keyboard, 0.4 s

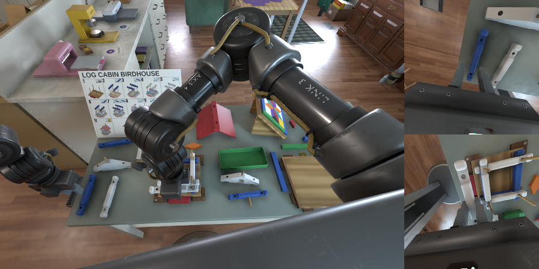R -79 537 183, 0 100 0, -4 0 100, 17. L -452 615 200, 0 100 0, 100 0 7, 30. Base. Head -12 54. Camera 690, 0 81 59, 100 0 0

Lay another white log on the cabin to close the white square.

R> a2 r28 w78 x8
